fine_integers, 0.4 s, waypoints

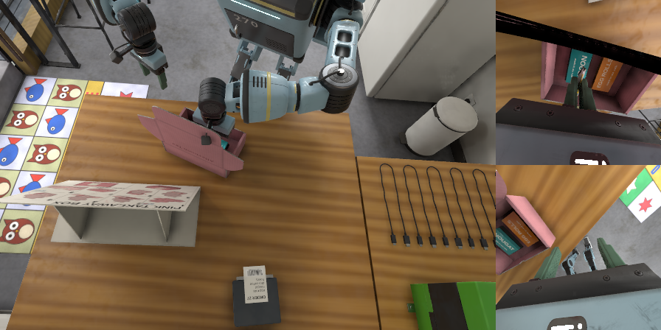R 470 -205 167, 0 -1 -100, -27 -96 1, 69. L 548 49 109, 0 0 -100, 2 -100 0, 6. Base. Camera 933 274 889, -40 -11 -91, -42 90 8
46954,-20546,16690,31050,-4198,42,6919,54826,4851,10907,31387,347,2,554,0,0,0

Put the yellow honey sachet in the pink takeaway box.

46969,-20540,16669,31049,-4199,38,6919,54846,4935,4718,31412,102,-75,4553,17,0,-1
